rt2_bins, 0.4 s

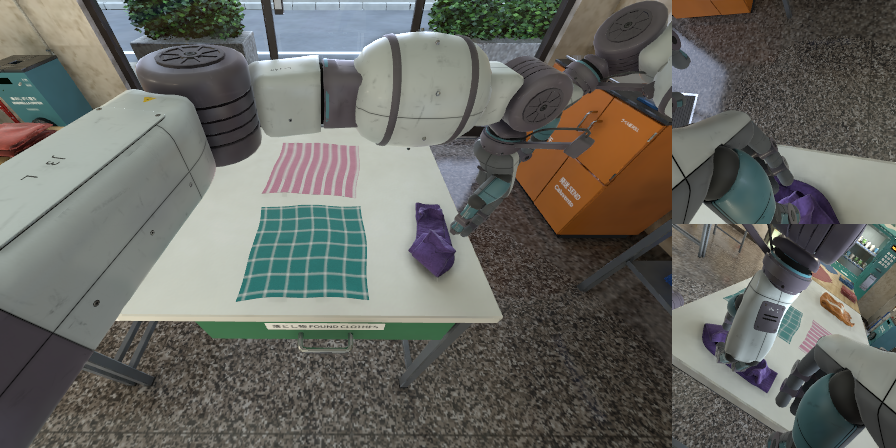R 742 -377 936, 0 1 -100, -3 100 1, 31, tips 21 32 153, 30 83 155, 6 84 154. L 601 -260 874, -38 46 -80, -51 62 60, 22, tips 21 -37 153, 30 -79 155, 6 -80 155. Base. Head 0 48. Camera 244 0 1277, 67 0 -74, 0 -100 0

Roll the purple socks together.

0 128 128 128 128 128 128 189 128 128 128 128 128 128 128 128 128 128 128 129 126 126 128 206 128 128 128 128 128 128 128 128 128 128 128 128 128 128
